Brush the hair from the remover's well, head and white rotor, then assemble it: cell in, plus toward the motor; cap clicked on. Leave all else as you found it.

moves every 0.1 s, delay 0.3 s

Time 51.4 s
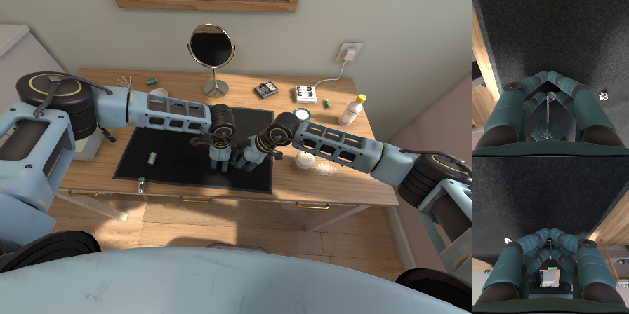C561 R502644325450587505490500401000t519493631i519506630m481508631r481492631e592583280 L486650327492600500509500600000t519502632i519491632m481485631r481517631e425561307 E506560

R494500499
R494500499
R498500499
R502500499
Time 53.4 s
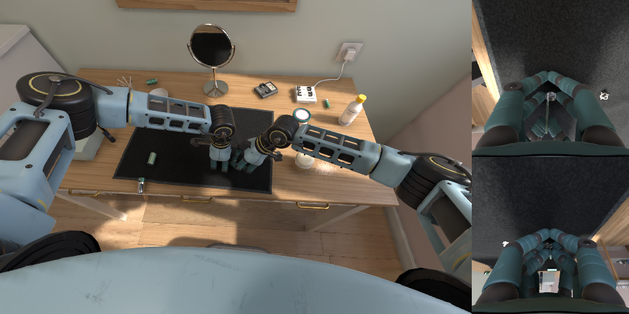C561 R502646325450587505490500401000t519493631i519506630m481508631r481492631e592583279 L486650327492600501509500600000t519502632i519491632m481485631r481517631e425561307 E506560

R505500498
R506500498
R502500499
R498499499
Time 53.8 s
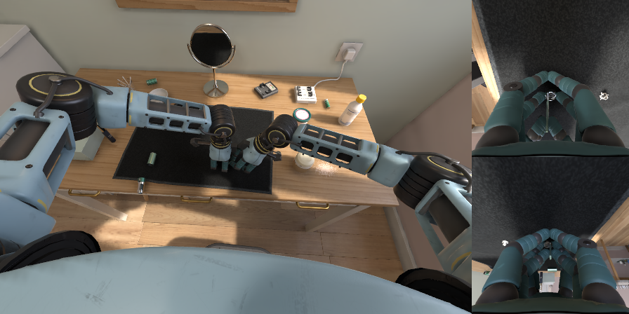C561 R502646325450587505490500401000t519493631i519506630m481508631r481492631e591584280 L486650327492600501509500600000t519502632i519491632m481485631r481517631e425561307 E506560

R494499500
R494499500
R498500499
R502500499
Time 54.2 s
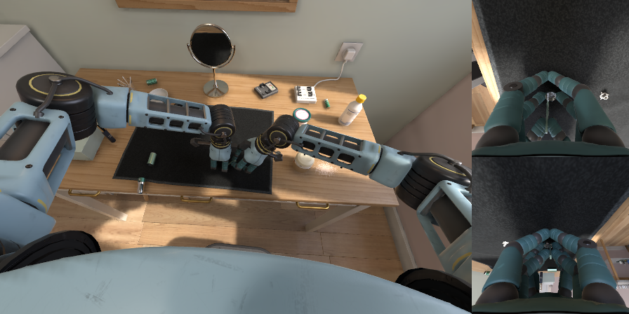C561 R502646325450587505490500401000t519493631i519506630m481508631r481492631e591584279 L486650327492600501509500600000t519502632i519491632m481485631r481517631e425561307 E506560

R505500500
R506500501
R503500502
R498500501
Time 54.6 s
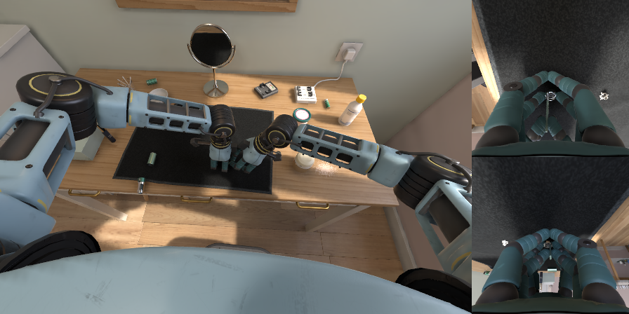C561 R502646325450587505490500401000t519493631i519506630m481508631r481492631e591584279 L486650327492600501509500600000t519502632i519491632m481485631r481517631e425561307 E506560

R495499501
R494499500
R497499499
R502499498
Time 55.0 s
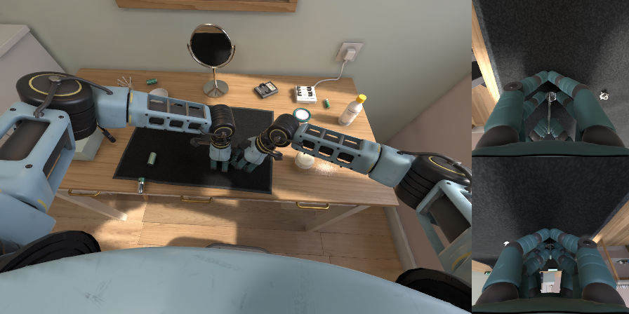C561 R502646326450587505490500401000t519493631i519506630m481508631r481492631e591584280 L486650327492600501509500600000t519502632i519491632m481485631r481517631e425561307 E506560

R505499498
R506500498
R502500499
R498500500
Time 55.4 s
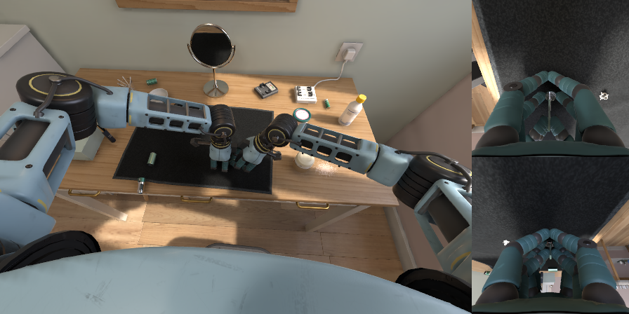C561 R502646326450587505490500401000t519493631i519506630m481508631r481492631e591583280 L487650327492600500509500600000t519502632i519491632m481485631r481517631e425561307 E506560

R495499500
R494499500
R497500499
R501500499
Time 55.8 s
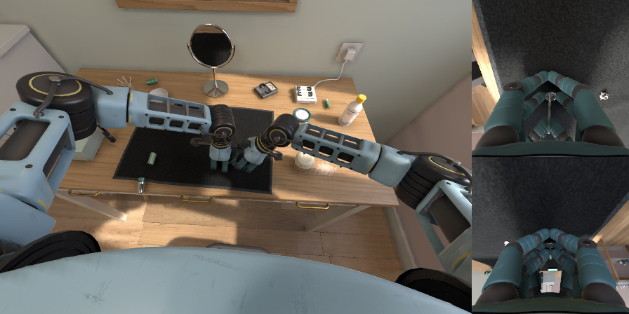C561 R502646326450587505490500401000t519493631i519506630m481508631r481492631e591583279 L486650327492600501509500600000t519502632i519491632m481485631r481517631e425561307 E506560

R505500498
R506499498
R503499499
R498500500
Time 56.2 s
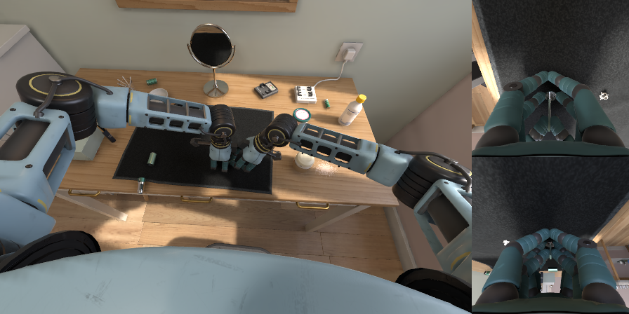C561 R502646326450587505490500401000t519493631i519506630m481508631r481492631e591584280 L486650327492600500509500600000t519502632i519491632m481485631r481517631e425561307 E506560

R495500500
R494500500
R497499499
R502500498
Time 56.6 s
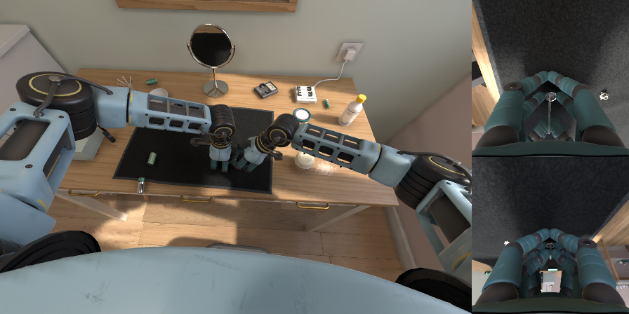C561 R502646326450587505490500401000t519493631i519506630m481508631r481492631e591584279 L486650328492600501509500600000t519502632i519491632m481485631r481517631e425561307 E506560

R505500498
R506500498
R502499499
R498499500
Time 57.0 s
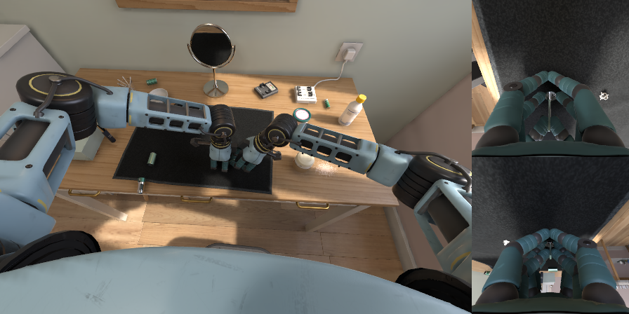C561 R502646326450587505490500401000t519493631i519506630m481508631r481492631e591584280 L486650327492600500509500600000t519502632i519491632m481485631r481517631e425561307 E506560

R495499500
R494500500
R497500499
R502500499
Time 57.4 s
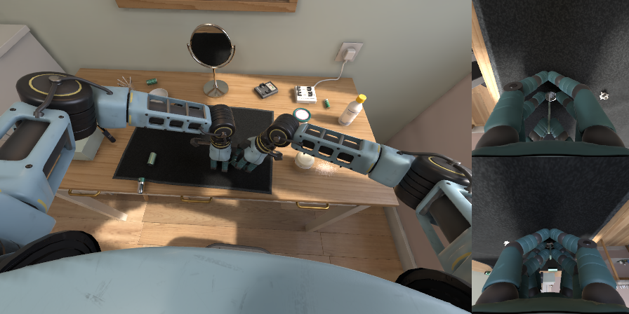C561 R502646326450587505490500401000t519493631i519506630m481508631r481492631e591584279 L486650327492600501509500600000t519502632i519491632m481485631r481517631e425561307 E506560

R505500500
R506499501
R503499501
R499499501
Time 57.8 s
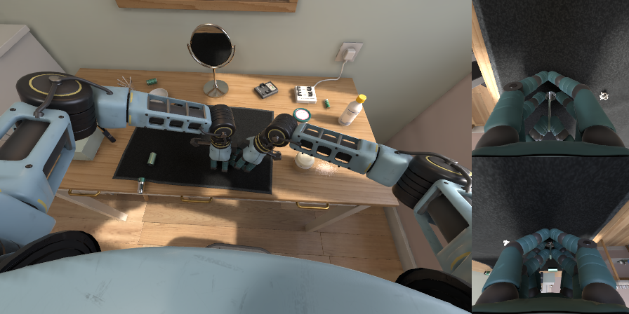C561 R502646326450587505490500401000t519493631i519506630m481508631r481492631e591584280 L486650327492600501509500600000t519502632i519491632m481485631r481517631e425561307 E506560

hold
hold
R499500499
hold
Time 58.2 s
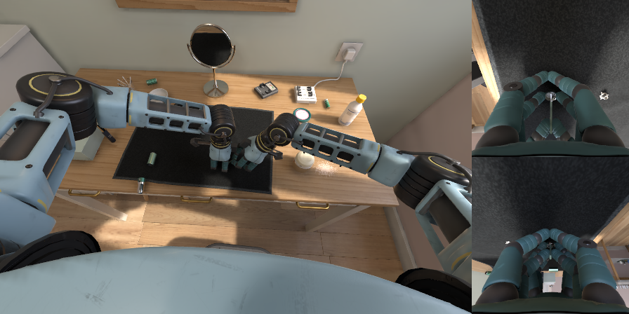C561 R503646326450587505490500401000t519493631i519506630m481508631r481492631e591584279 L486650327492600501509500600000t519502632i519491632m481485631r481517631e425561307 E506560

hold
hold
hold
R497499500
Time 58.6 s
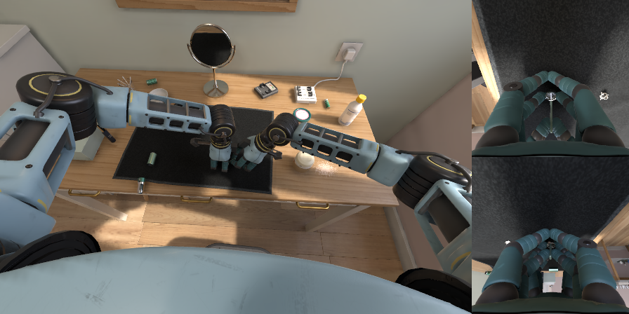C561 R502646326450587505490500401000t519493631i519506630m481508631r481492631e591584280 L486650327492600501509500600000t519502632i519491632m481485631r481517631e425561307 E506560

R496499500
R498499500
R502500499
R506500498
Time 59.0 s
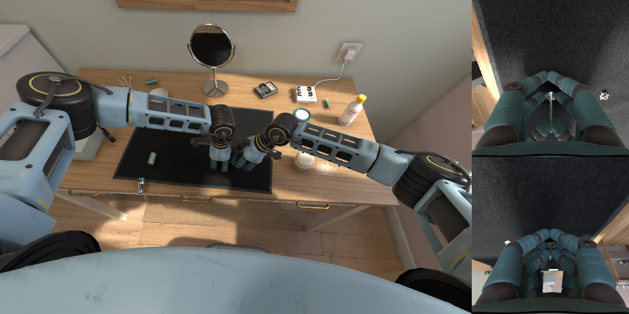C561 R502646327450587505490500401000t519493631i519506630m481508631r481492631e590584280 L486650327492600501509500600000t519502632i519491632m481485631r481517631e425561307 E506560

R506500498
R502500499
R498500499
R495499500
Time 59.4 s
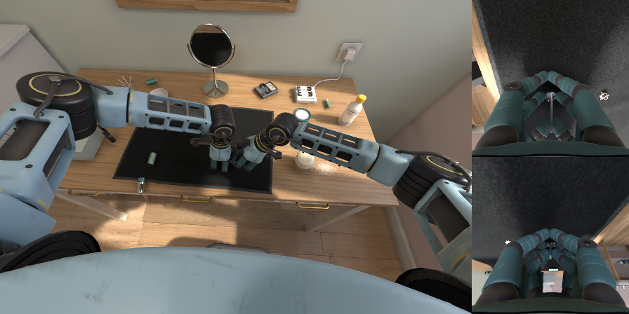C561 R503646326450587505490500401000t519493631i519506630m481508631r481492631e591584279 L487650327492600500509500600000t519502632i519491632m481485631r481517631e425561307 E506560

R494499500
R497499499
R502500499
R506500498
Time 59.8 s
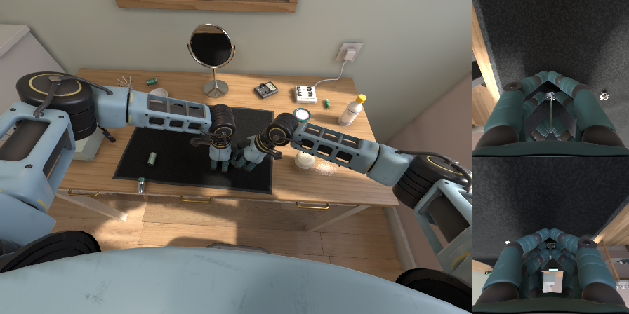C561 R502646326450587505490500401000t519493631i519506630m481508631r481492631e591584280 L486650327492600501509500600000t519502632i519491632m481485631r481517631e425561307 E506560

R506500499
R502499499
R497499499
R494499499
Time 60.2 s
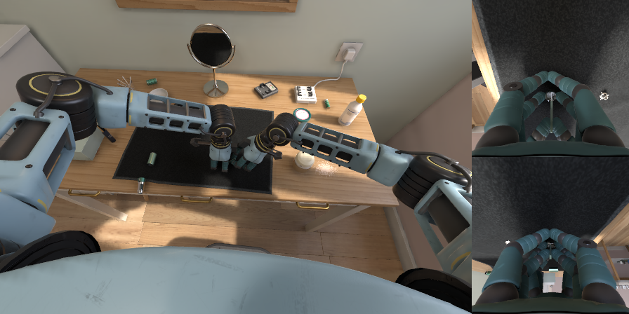C561 R503646326450587505490500401000t519493631i519506630m481508631r481492631e591584280 L487650327492600500509500600000t519502632i519491632m481485631r481517631e425561307 E506560

R494500500
R498500500
R502500499
R506499498
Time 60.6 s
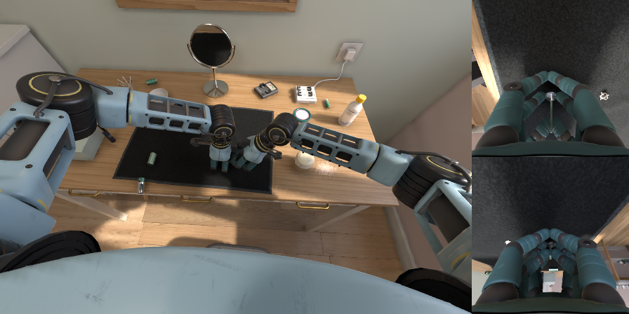C561 R502646326450587505490500401000t519493631i519506630m481508631r481492631e591584280 L486650327492600501509500600000t519502632i519491632m481485631r481517631e425561307 E506560

R506499498
R502499499
R498500499
R494500500
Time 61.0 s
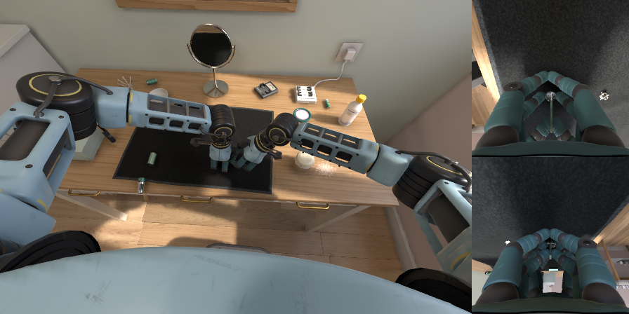C561 R503646326450587505490500401000t519493631i519506630m481508631r481492631e591584280 L486650327492600500509500600000t519502632i519491632m481485631r481517631e425561307 E506560

R494500500
R497499499
R502499499
R506499500
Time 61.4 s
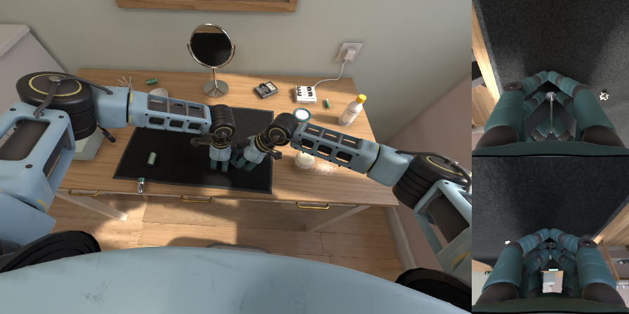C561 R502646326450587505490500401000t519493631i519506630m481508631r481492631e591584280 L486650327492600501509500600000t519502632i519491632m481485631r481517631e425561307 E506560

R507500502
R503500502
R498500501
R494499500
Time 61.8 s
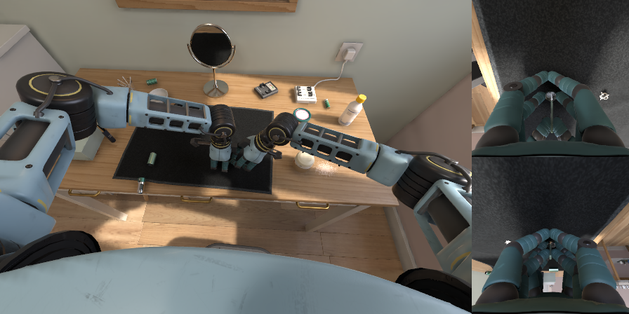C561 R503646327450587505490500401000t519493631i519506630m481508631r481492631e591584280 L487650327492600501509500600000t519502632i519491632m481485631r481517631e425561307 E506560

R494499500
R497499499
R502500499
R505500498
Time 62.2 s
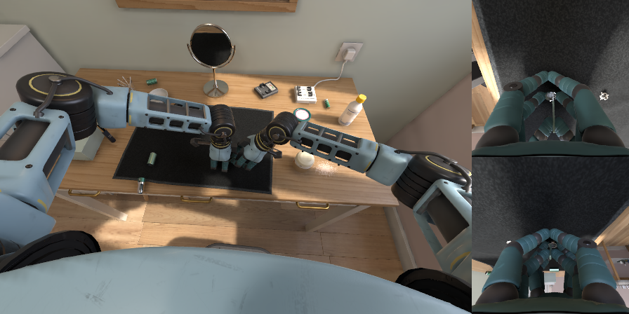C561 R502646327450587505490500401000t519493631i519506630m481508631r481492631e590584280 L486650327492600501509500600000t519502632i519491632m481485631r481517631e425561307 E506560

R506500498
R503500499
R498499499
R494499500
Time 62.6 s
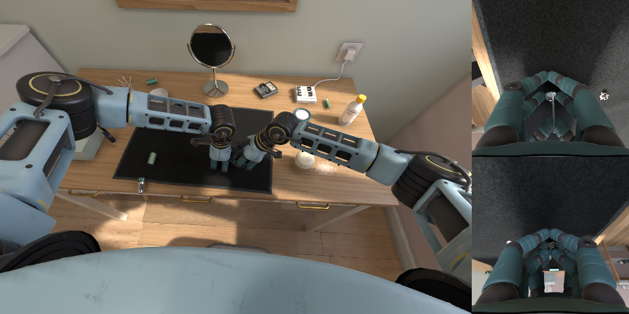C561 R503646327450587505490500401000t519493631i519506630m481508631r481492631e590584280 L486650327492600500509500600000t519502632i519491632m481485631r481517631e425561307 E506560

R494499500
R497500500
R502500499
R505500498
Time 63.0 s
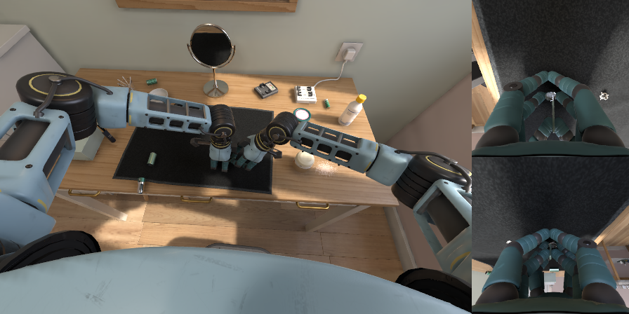C561 R502646327450587505490500401000t519493631i519506630m481508631r481492631e590584280 L486650327492600501509500600000t519502632i519491632m481485631r481517631e425561307 E506560

R506500498
R503500499
R498499499
R494499500
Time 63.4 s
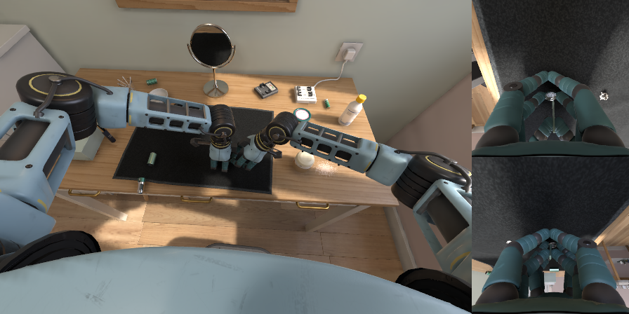C561 R503646327450587505490500401000t519493631i519506630m481508631r481492631e591584280 L486650327492600500509500600000t519502632i519491632m481485631r481517631e425561307 E506560

R494499500
R497500500
R502500499
R505500498
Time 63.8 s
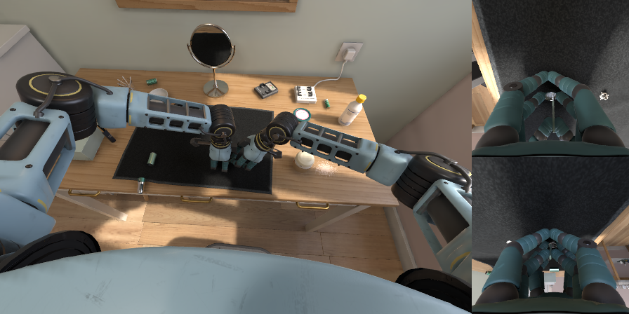C561 R502646327450587505490500401000t519493631i519506630m481508631r481492631e590584280 L486650327492600501509500600000t519502632i519491632m481485631r481517631e425561307 E506560

R506500498
R503499499
R498499499
R494499500
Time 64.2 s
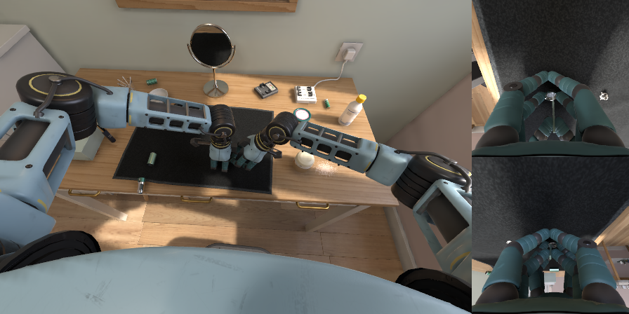C561 R503646327450587505490500401000t519493631i519506630m481508631r481492631e590584280 L486650327492600500509500600000t519502632i519491632m481485631r481517631e425561307 E506560

R494500500
R498500499
R502499499
R503498498
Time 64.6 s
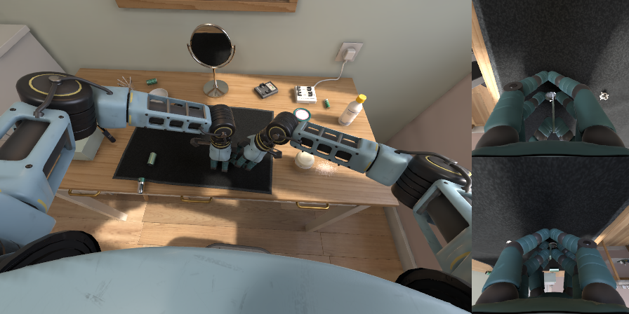C561 R502646327450587505490500401000t519493631i519506630m481508631r481492631e590584280 L486650327492600501509500600000t519502632i519491632m481485631r481517631e425561307 E506560

R502496499
R501493498e502494503
R501490498
R503488496
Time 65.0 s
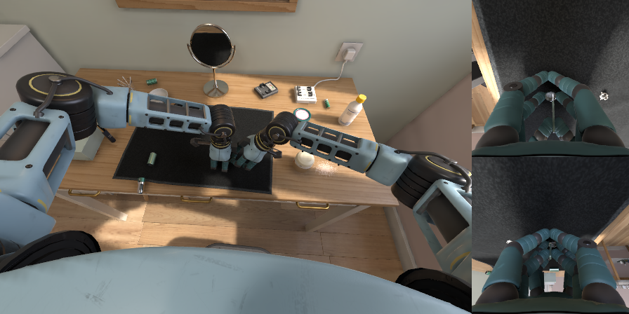C561 R502645327450587505490500401000t519493631i519506630m481508631r481492631e590584280 L486650327492600500509500600000t519502632i519491632m481485631r481517631e425561307 E506560

R505488495
R505492495
R503495497
hold
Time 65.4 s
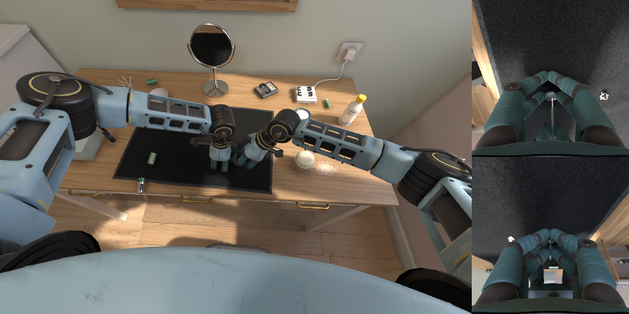C561 R503642327450587505490500401000t519493631i519506630m481508631r481492631e592582280 L486650327492600500509500600000t519502632i519491632m481485631r481517631e425561307 E506560

R500499499
hold
hold
R517482497500500499500 Lt500496498i500509497m500506498r500493498
R532467495 Lt500507499i500499498m500500499r500499498
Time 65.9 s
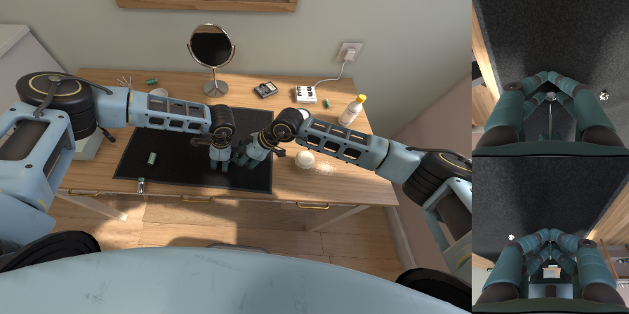C561 R504641326450587505490500401000t519493631i519506630m481508631r481492631e593581280 L486650327492600500509500600000t519502632i519491632m481485631r481517631e425561307 E506560

R532467495 L500499499t500518500i500488499m500493500r500506500
R519480496 Lt500520499i500484499m500491500r500508500
Lt500515500m500491500r500508500
Lm500495500r500505500
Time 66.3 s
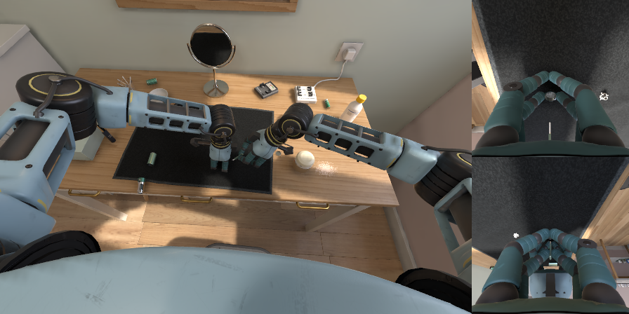C561 R512633325451587505490500401000t519493631i519506630m481508631r481492631e600577277 L487650327492600500509500600005t519510631i519489631m481483631r481518631e425561306 E506560

hold
L500499499
L500494499
L500488499
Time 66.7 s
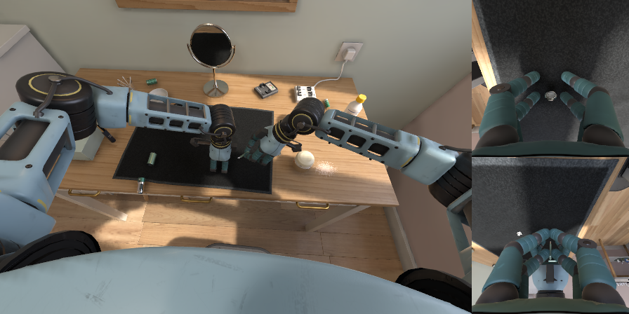C561 R513631325451587505490500401000t519493631i519506630m481508631r481492631e601576276 L486650328492600500509500600032t519524631i519476631m481475631r481525631e425561307 E506560

L499480499
L499476499
L499475499
L500478499
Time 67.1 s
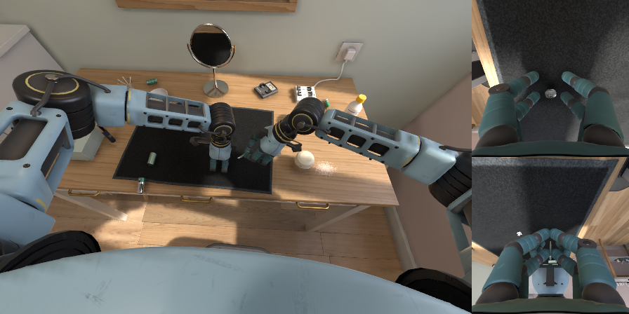C561 R513631325451587505490500401000t519493631i519506630m481508631r481492631e601576276 L486647327493600501509500600033t519525631i519475631m481475631r481525631e424560307 E506560

L500485499
hold
L500497499
hold
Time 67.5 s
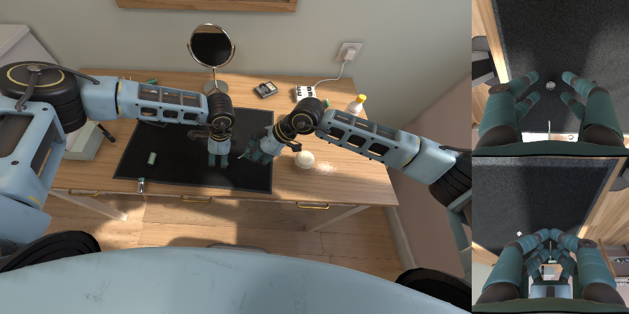C561 R513631325451587505490500401000t519493631i519506630m481508631r481492631e601576276 L486640327493600501509500600033t519525631i519475631m481475631r481525631e422557307 E506560

hold
hold
R512496498
R527492496
R548486494
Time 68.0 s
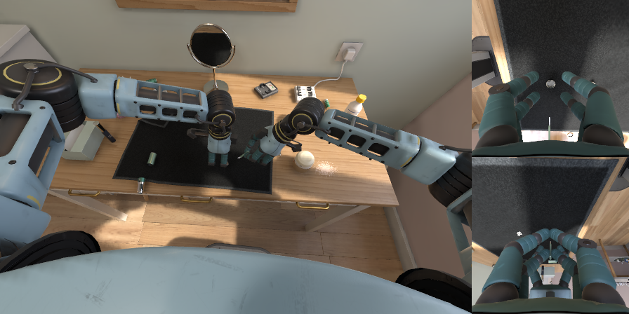C561 R513631325451587505490500401000t519493631i519506630m481508631r481492631e601576276 L486639327492600501509500600033t519525631i519475631m481475631r481525631e422556307 E506560

R561482493 L502500499500500499500
R560482493 L510499498500500495500
R550485494 L521500497499500489500
R530491496 L535506496498500482500e502511499
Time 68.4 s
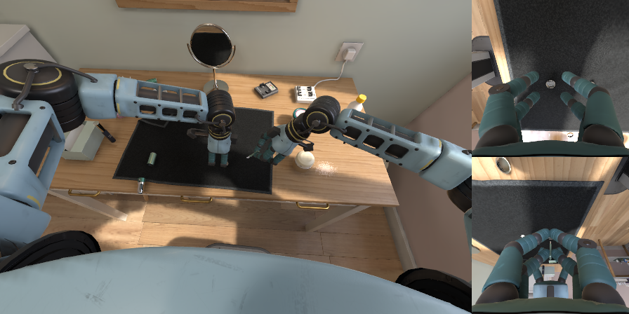C561 R526628323451587505490500401000t519493631i519506630m481508631r481492631e610573269 L487639327493600500509500600033t519525631i519475631m481475631r481525631e422556306 E506560

R515496498 L544513496498500477500e505517499
R504498499 L543517496498500478500
L534517497499500482500
L521511498
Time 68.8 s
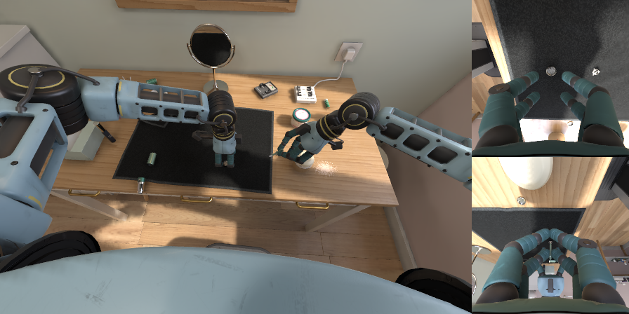C561 R538624322451587505490500401000t519493631i519506630m481508631r481492631e616569263 L494640327506600499510501600033t519525631i519475631m481475631r481525631e422558307 E506560

L509506498500500494500
hold
L500500499
hold
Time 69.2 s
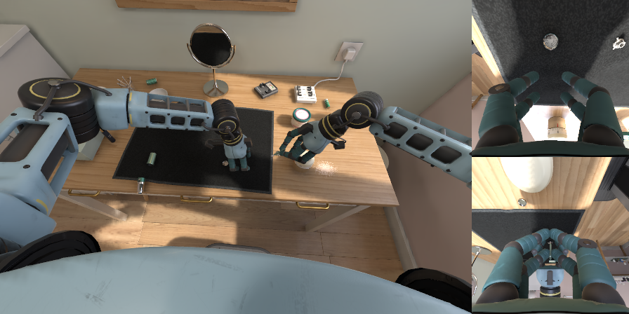C561 R539624322451587505490500401000t519493631i519506630m481508631r481492631e616568262 L506645326524597497510501600033t519525631i519475631m481475631r481525631e424564306 E506560

hold
L491498500501500504500t500497499i500503499m500503499r500497499
R497500499 L482496501501500508500t500495499i500507499m500507499r500493499
R487503500 L469494502502500515500t500498500i500502500m500502500r500498500
R472507502 L460492502502500519500t500496499i500506499m500506499r500494499
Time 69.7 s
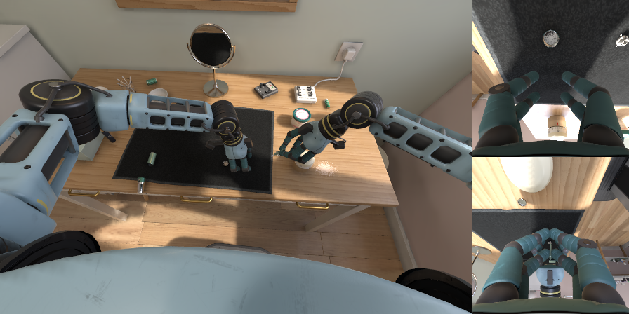C561 R539624322451587505490500401000t519493631i519506630m481508631r481492631e616568262 L506645326525597497510500600033t519525631i519475631m481475631r481525631e424564306 E506560

R452513504 L455493503502500521500t500501501i500499501m500499501r500501501
R438517505 L457495503502500521500
R439517505 L470500502501500515500
R449513504e467511528 L484504500t500501500
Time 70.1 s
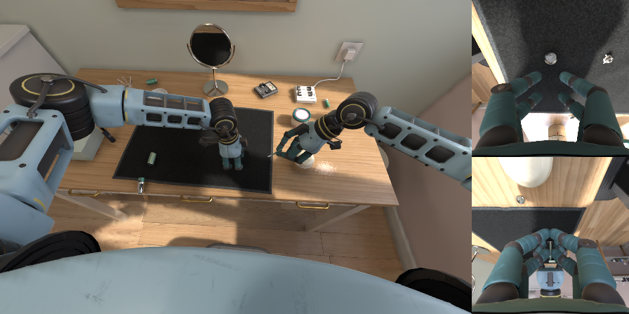C561 R536625322451587505490500401000t519493631i519506630m481508631r481492631e614570264 L498644327512599499510500600025t519521631i519480630m481479630r481521630e423561306 E506560

R468508502 L494505499i500499500
hold
hold
hold
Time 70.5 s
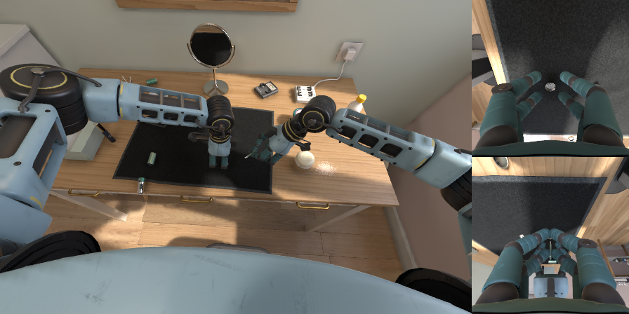C561 R515631325451587504490499400000t519493631i519506630m481508631r481492631e602576276 L486644327493600500510500600027t519522631i519479631m481478631r481522631e423558306 E506560

hold
L500506500
L500511501
L500514500
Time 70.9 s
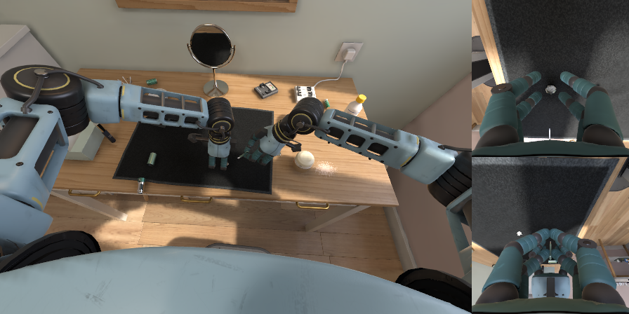C561 R513632325451587505490500401000t519493631i519506630m481508631r481492631e601576277 L486644327493600500510500600028t519522631i519478631m481478631r481522631e423558307 E506560

L500512500
L500508499
L500505499
hold
